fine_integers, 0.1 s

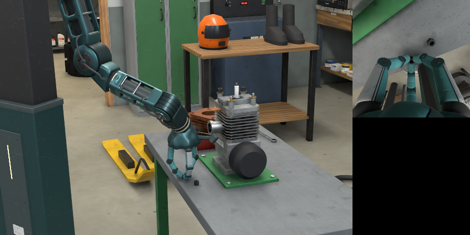R 209 -318 16, 0 0 -100, -99 13 0, 8, tips 0 -12 152, 11 6 151, -10 6 152. Base. Camera -1030 -1163 664, 78 55 -30, 57 -82 -3
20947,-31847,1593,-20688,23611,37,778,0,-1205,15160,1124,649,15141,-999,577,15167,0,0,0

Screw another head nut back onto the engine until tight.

20946,-31856,2834,-20689,23611,32,0,0,-198,14642,-182,-97,14339,424,-179,14342,-2,0,0
